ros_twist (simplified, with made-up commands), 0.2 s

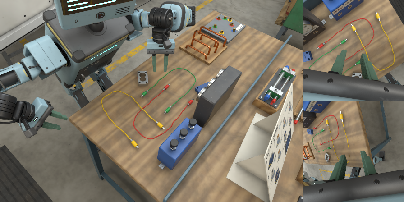R 389 -380 220, 22 56 -80, -1 -82 -58, 34. L 484 58 272, 27 -20 -94, -70 -71 -5, 34. Base. Camera 899 -490 928, -38 48 -79, 72 69 6

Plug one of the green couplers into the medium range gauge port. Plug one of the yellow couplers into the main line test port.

right_twist: {linear: {x: 0.129, y: 0.185, z: -0.137}, angular: {x: 0.24, y: 0.05, z: 0.11}}
right_gripper: {position: 0.034}
left_twist: {linear: {x: 0.080, y: 0.063, z: -0.207}, angular: {x: -0.27, y: -0.16, z: -0.85}}
left_gripper: {position: 0.034}
cmd_vel: {linear: {x: 0.000, y: 0.000}, angular: {z: 0.00}}
